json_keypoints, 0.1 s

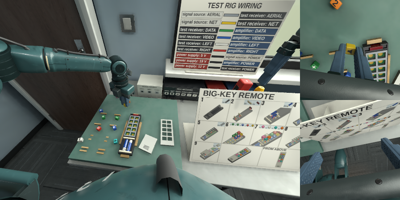R 379 -307 346, 1 1 -100, 0 -100 -1, 110. L 495 185 95, 0 1 -100, -41 -91 -1, 17. Base. Camera 111 10 496, 72 9 -68, 12 -99 0
{"right": {"points": [377.9, -308.1, 466.0, 378.6, -242.1, 346.6, 378.6, -372.1, 345.5]}, "left": {"points": [495.3, 184.0, 215.0, 487.6, 167.7, 94.9, 502.9, 201.6, 95.1]}, "base": [0.0, 0.0, 0.000]}

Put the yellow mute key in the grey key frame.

{"right": {"points": [378.0, -308.2, 466.2, 378.8, -242.2, 346.7, 378.7, -372.2, 345.6]}, "left": {"points": [465.8, 143.2, 208.1, 462.1, 128.3, 88.1, 467.5, 159.1, 88.1]}}
